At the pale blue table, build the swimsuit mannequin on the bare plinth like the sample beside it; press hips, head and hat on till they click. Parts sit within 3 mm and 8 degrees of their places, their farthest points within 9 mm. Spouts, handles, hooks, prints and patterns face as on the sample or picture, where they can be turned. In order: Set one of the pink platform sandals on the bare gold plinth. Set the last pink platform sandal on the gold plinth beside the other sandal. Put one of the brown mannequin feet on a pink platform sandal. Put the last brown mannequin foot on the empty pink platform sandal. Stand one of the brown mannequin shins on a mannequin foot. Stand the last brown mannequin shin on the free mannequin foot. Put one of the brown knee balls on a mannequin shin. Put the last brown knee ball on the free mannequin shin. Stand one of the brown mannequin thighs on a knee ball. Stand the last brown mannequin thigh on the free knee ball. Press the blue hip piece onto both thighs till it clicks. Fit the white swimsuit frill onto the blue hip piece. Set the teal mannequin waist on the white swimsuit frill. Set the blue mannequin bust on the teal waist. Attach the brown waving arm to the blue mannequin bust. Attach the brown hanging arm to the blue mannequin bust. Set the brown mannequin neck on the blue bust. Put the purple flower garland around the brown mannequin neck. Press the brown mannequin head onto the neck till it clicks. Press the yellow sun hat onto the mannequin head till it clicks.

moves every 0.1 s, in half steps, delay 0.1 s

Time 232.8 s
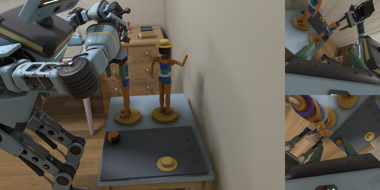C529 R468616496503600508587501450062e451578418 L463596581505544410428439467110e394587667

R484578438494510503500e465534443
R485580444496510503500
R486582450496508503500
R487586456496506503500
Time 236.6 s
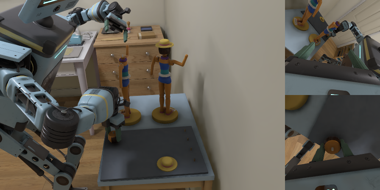C529 R461677472501600501579500438048e436608401 L463596581505544410428439467110e394586667

R500434500
R500416502
R502404502
R501400504
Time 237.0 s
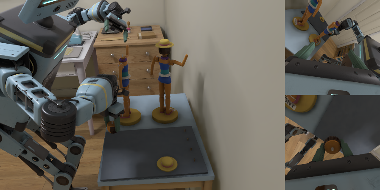C529 R461662473501600501579500438048e436601400 L463596581505544410428439467110e394586667

R501398506e508448501
R504396510e514446510
R504398514500502502500e514446512
R505398515500504502500
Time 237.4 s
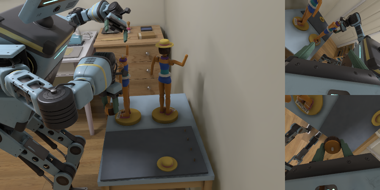C529 R462640474501600501578500438048e438590400 L463596581505544410428439467110e394586667

R507398519500504500500
R508402525
R509404533498504500500
R510406539498506500500e523438543
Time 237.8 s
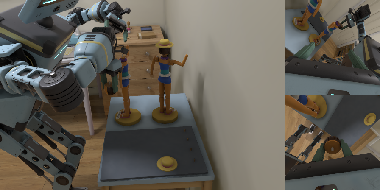C529 R463620478500600501577501436048e442580405 L463596581505544410428439467110e394586667

R514410548500508500500e516420548
R515416556500508500500e517426558
R519426568500510500500e523442569
R523438577500510500500e527456579
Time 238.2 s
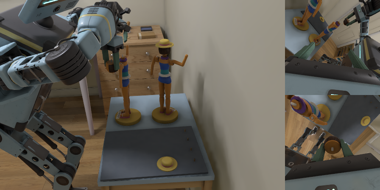C529 R466599490500600501573500432048e447564416 L463596581505544410428439467110e394586667

R526452585502512498500e526464585
R525468591502512498500e522470590
R525482591500512500500e518476590
R523496583500512500500e515486583
